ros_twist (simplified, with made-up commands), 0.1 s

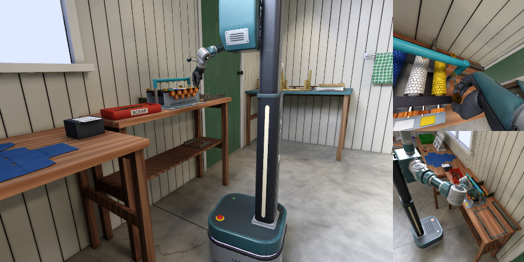R 470 -319 948, -1 1 -100, 79 -61 -1, 18, tips 15 30 124, 24 61 125, 5 65 125, -10 41 57, -22 41 52. Base. Camera -290 1073 1015, 47 -84 -25, -88 -48 -4

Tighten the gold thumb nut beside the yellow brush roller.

twist: {linear: {x: -0.002, y: 0.004, z: -0.001}, angular: {x: 0.00, y: 0.01, z: -1.36}}
gripper: {position: 0.002}
thumb: {thumb_x: 0.005, thumb_y: 0.024, thumb_z: -0.020}
index: {index_x: -0.001, index_y: -0.011, index_z: -0.009}
middle: {middle_x: 0.000, middle_y: -0.012, middle_z: -0.014}
ring: {ring_x: 0.002, ring_y: 0.010, ring_z: -0.010}
little: {little_x: 0.000, little_y: 0.000, little_z: 0.000}
cmd_vel: {linear: {x: 0.000, y: 0.000}, angular: {z: 0.00}}
